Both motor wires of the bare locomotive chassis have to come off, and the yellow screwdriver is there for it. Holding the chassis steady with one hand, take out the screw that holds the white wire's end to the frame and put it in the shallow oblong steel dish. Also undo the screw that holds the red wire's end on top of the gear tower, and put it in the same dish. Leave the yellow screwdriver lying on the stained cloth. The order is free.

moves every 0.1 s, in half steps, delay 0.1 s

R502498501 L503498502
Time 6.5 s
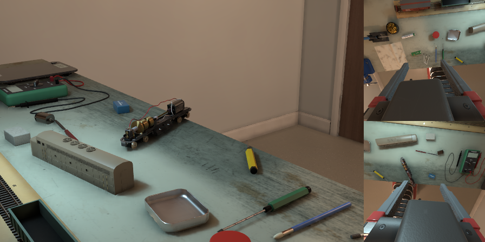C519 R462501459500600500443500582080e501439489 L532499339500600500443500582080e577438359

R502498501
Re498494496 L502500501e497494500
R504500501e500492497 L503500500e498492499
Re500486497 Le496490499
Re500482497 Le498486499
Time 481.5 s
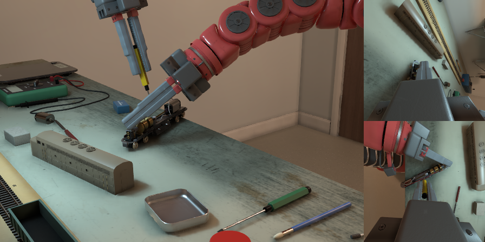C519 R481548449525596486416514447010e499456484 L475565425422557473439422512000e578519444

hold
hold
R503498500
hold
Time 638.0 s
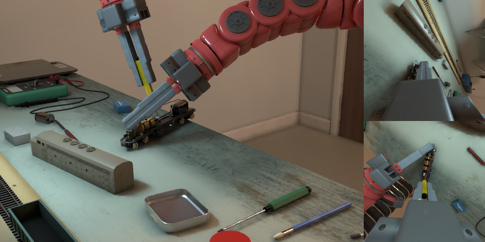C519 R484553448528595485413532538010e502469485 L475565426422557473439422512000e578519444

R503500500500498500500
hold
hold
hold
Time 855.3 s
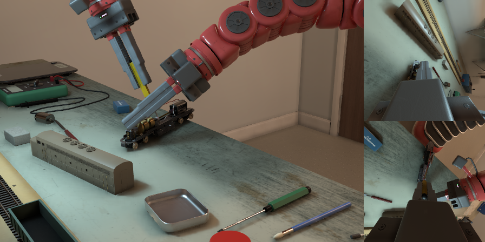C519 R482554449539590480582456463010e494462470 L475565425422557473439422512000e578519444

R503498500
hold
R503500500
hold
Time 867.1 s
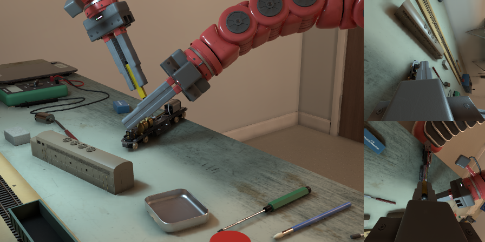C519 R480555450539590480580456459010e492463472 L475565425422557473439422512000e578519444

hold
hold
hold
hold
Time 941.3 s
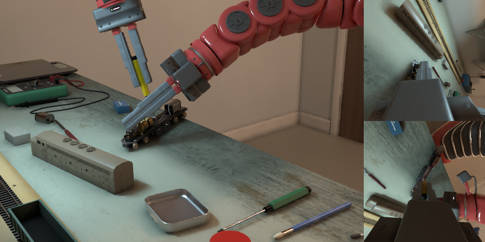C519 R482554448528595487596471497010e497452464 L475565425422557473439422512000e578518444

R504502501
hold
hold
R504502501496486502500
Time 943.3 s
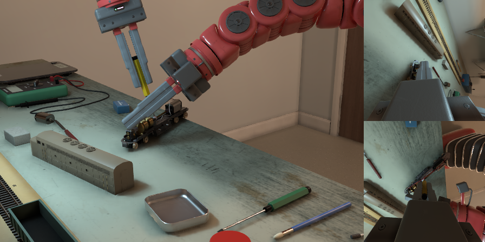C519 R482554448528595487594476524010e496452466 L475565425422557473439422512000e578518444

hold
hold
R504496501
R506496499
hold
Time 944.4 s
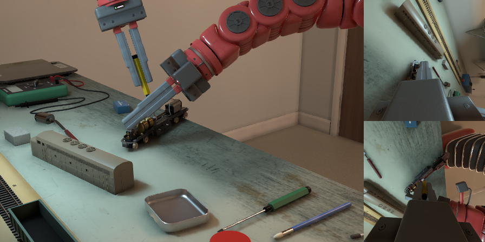C519 R482553449528595487594476524010e496451466 L475565425422557473439422512000e578518444

hold
hold
R503498500
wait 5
R504498498
hold
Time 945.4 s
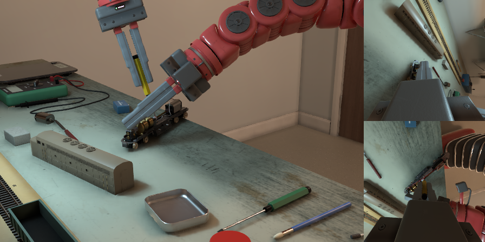C519 R482553449528595487594476524010e496451466 L475565425422557473439422512000e578518444

hold
hold
R502496501
R499494502
R498492503
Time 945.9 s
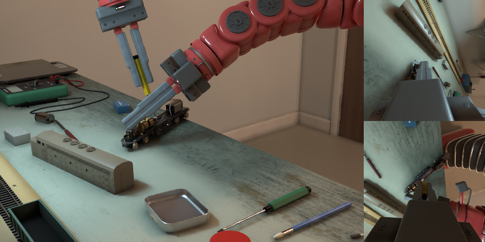C519 R482553448528595487594476524010e497451466 L475565425422557473439422512000e578518444

R498494503
R499494502
hold
hold
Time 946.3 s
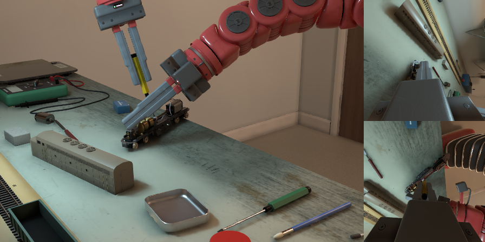C519 R482553449528595487594476524010e496451466 L475565425422557473439422512000e578518444

hold
R503498500489458507500
R503498500477416513500
R501498498468384515500e499508494
R500498500464374517500
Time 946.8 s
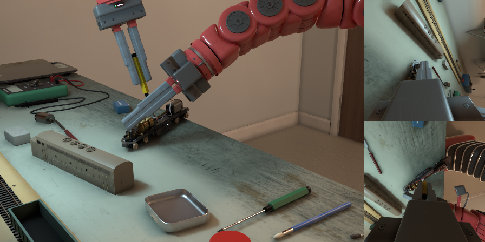C519 R482553449527595487588480542010e496450466 L475565425422557473439422512000e578518444

R499498502461370518500
R502498501461368518500e505508497
R500498500461368518500
R501498498464374517500
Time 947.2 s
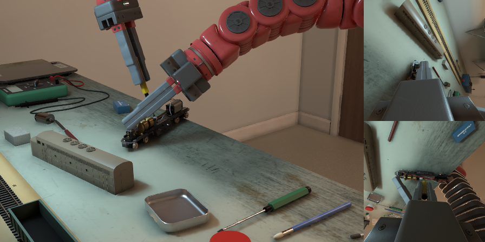C519 R481553449528595487530505595010e496451466 L475565425422557473439422512000e578519444

R503496500475408513500
R503496500
hold
R501498498499494502500
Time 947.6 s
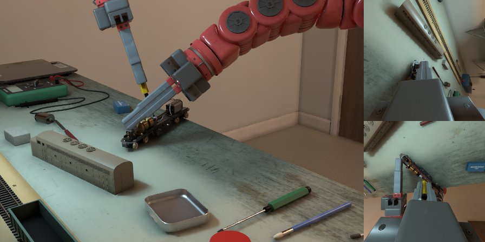C519 R481553449528595487483518597010e495450466 L475565425422557473439422512000e578519444

hold
hold
R503498500488458506500e504508495
R503498500476416511500
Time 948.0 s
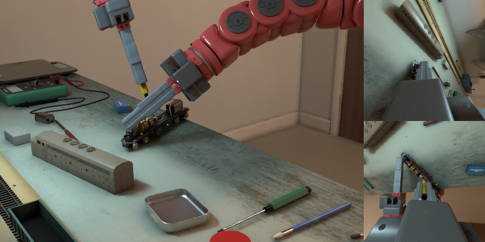C519 R481553448528595487480519596010e495450466 L475565425422557473439422512000e578519444

R503496500466384517500e501504498
R501496498464372517500e502506494
R503496500462370519500
R503498500462368519500e504506495
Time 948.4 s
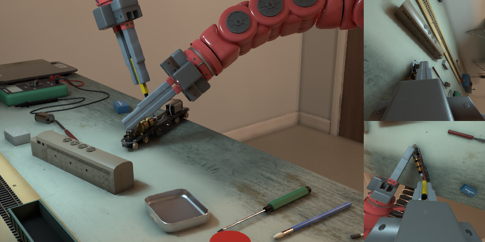C519 R481553448527595487433529569010e495450466 L475565425422557473439422512000e578519444

R504498501461368518500
R503498500464374517500
R503496500475408513500
hold
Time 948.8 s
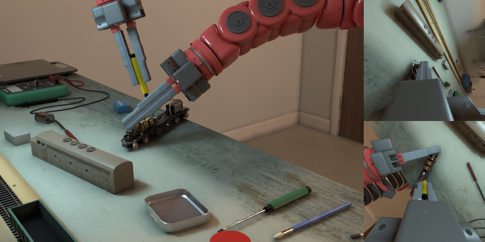C519 R481553448528595487404528499010e495450466 L475565425422557473439422512000e578519444

R501496498495480503500
hold
hold
R503498500
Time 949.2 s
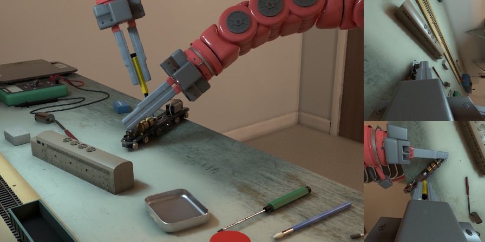C519 R481553448527595487406524476010e495449466 L475565425422557473439422512000e578519444

hold
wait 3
R502500501500504497500
R503500502500508497500
R504500501500510497500
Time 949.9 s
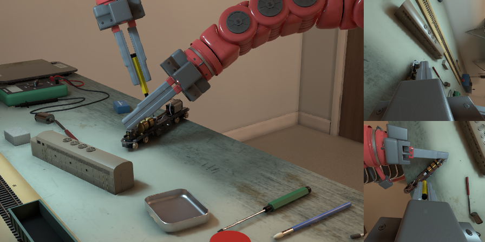C519 R482553448528595487406524477010e495450466 L475565425422557473439422512000e578519444

R504500501500510497500
R504500501500510497500
R503502502501512496500
R504502501501512496500
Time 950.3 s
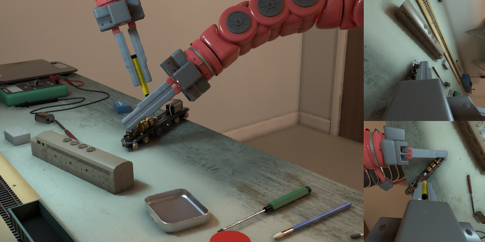C519 R482553449529595485405526483010e495451467 L475565425422557473439422512000e578519444

R504500501501512496500
hold
R503498500
R503498500500502500500
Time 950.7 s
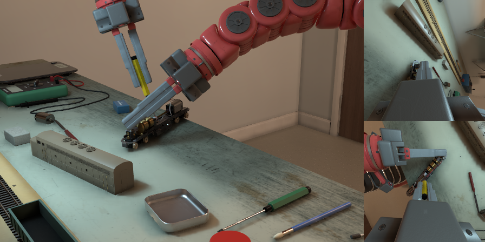C519 R482554449530594484405528488010e495452468 L475565425422557473439422512000e578519444

hold
hold
hold
R503496500
R504496498
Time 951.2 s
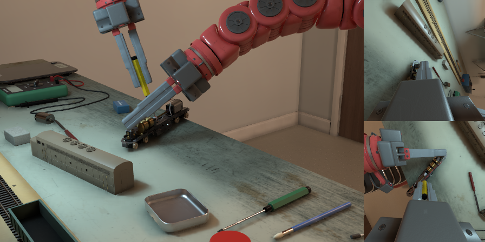C519 R482554449530594484405528489010e495452468 L475565425422557473439422512000e578519444

hold
hold
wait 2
R501500498
hold
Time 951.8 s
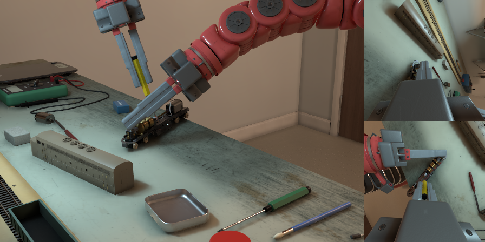C519 R482554448530594484405528489010e495452468 L475565425422557473439422512000e578519444

R503502500
R503500500
hold
hold
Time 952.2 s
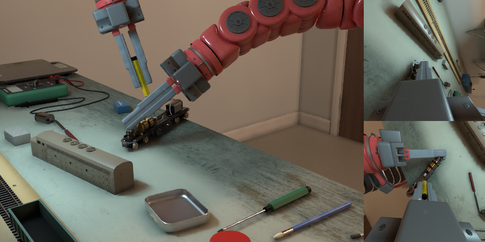C519 R482554448530594484405528489010e495452468 L475565425422557473439422512000e578519444

hold
R503502500
hold
hold
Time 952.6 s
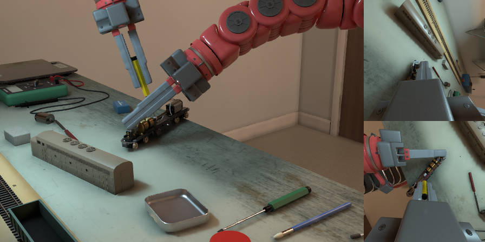C519 R482554448530594484405528489010e495452468 L475565425422557473439422512000e578519444

hold
hold
hold
hold
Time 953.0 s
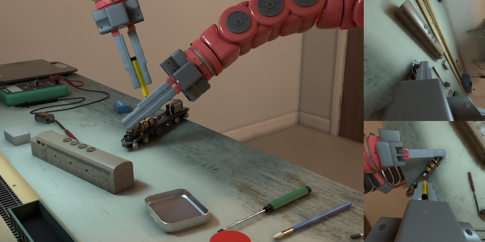C519 R482554448530594484405528489010e495452468 L475565425422557473439422512000e578519444

hold
hold
hold
hold
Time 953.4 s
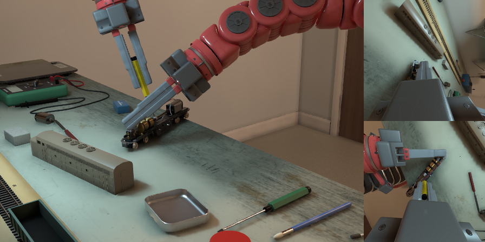C519 R482554448530594484405528489010e495452468 L475565425422557473439422512000e578519444

hold
hold
hold
hold
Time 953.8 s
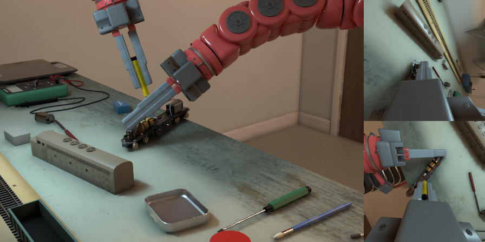C519 R482554448530594484405528489010e495453468 L475565425422557473439422512000e578519444

R504500498496486502500
R504498498491470505500
R506498499487458507500
R504500501485458506500
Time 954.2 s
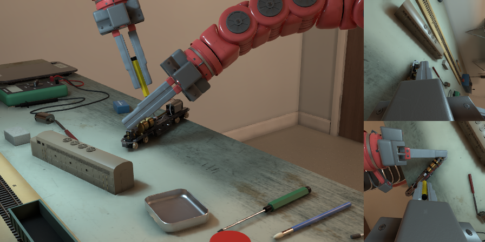C519 R482554448530594484405527482010e495452468 L475565425422557473439422512000e578519444

R502500501489468504500
hold
hold
hold
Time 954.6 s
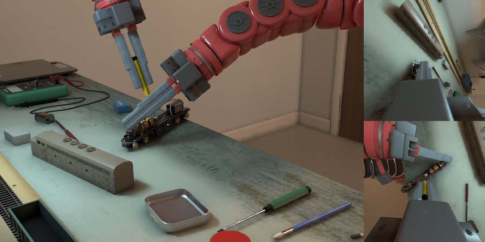C519 R482554448530594483410522463010e494452468 L475565425422557473439422512000e578519444

hold
hold
R503500500
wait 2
R504502498498486503500
R503502500491472505500
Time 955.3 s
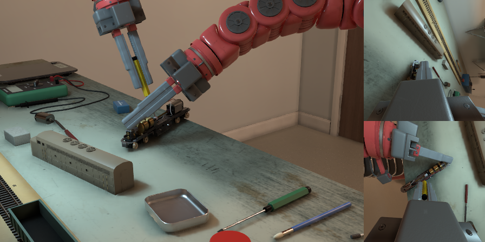C519 R482554448530594483410522462010e494452468 L475565425422557473439422512000e578519444

R503502500488460506500
R503502500487458507500
R503502500491468505500
hold
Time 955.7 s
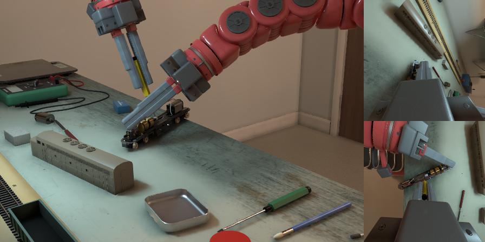C519 R482554448531594483418517445010e494453468 L475565425422557473439422512000e578519444

hold
hold
hold
R503502500496486502500
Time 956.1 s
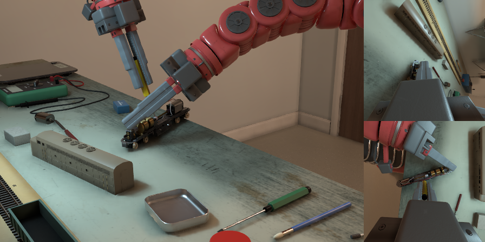C519 R482554448531594484423514438010e493452468 L475565425422557473439422512000e578519444

R503502500492470504500
R503502500488458506500
R504502501487458507500
R504502498491468505500
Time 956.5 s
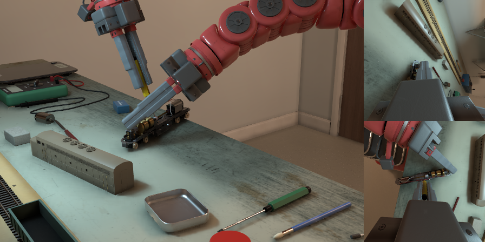C519 R482554448531594484431511429010e493453468 L475565425422557473439422512000e578519444

hold
hold
hold
hold
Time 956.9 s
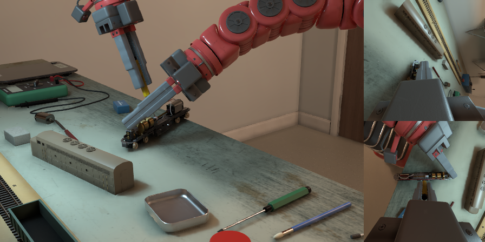C519 R482554448531594484441506419010e493452468 L475565425422557473439422512000e578519444

R504502501
hold
hold
R506500499498486503500
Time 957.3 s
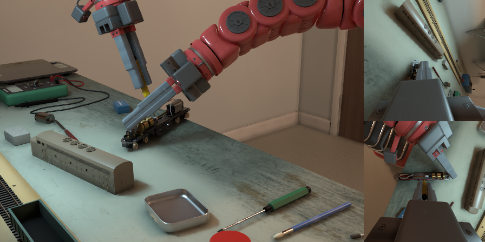C519 R482554448531594484441506419010e493452469 L475565425422557473439422512000e578519444

R506500499493470505500
R506500499489458507500
R502502501488458506500
R503502502489468504500
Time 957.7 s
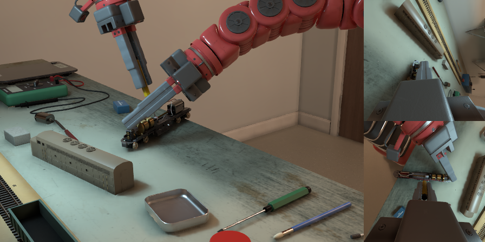C519 R482554448531594485452501412010e493452468 L475565425422557473439422512000e578519444

hold
hold
hold
hold
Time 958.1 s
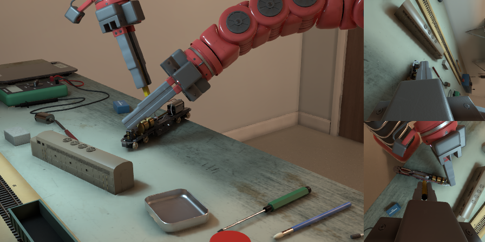C519 R482554448531594484464496407010e493452469 L475565425422557473439422512000e578519444

R503502500498486503500
R503502500493472505500
R503502500489460507500
R503502500489458507500
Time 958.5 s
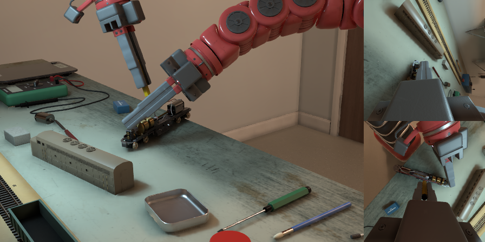C519 R482554448531594484470494405010e492452469 L475565425422557473439422512000e578519444

R504502501491468505500
hold
hold
hold
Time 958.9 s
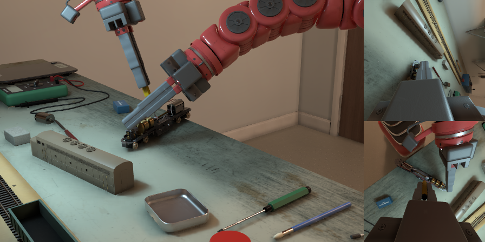C519 R482554448531594485489488401010e492451469 L475565425422557473439422512000e578519444

R503502500
hold
hold
hold
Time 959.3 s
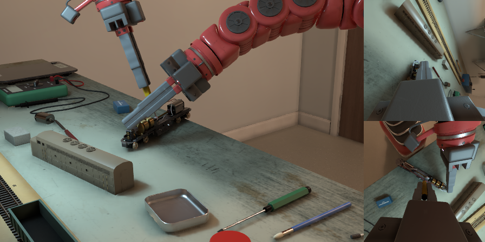C519 R483554448531594485490488401010e492452469 L475565425422557473439422512000e578519444

hold
hold
hold
hold
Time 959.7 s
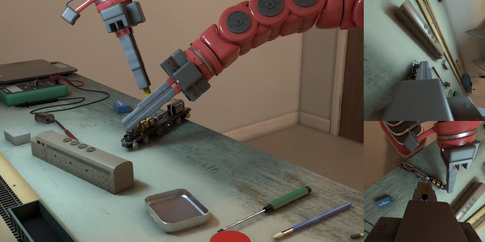C519 R483555448531594485490488401010e492452469 L475565425422557473439422512000e578519444

R501496498
R500494500
R497490500
R496490502
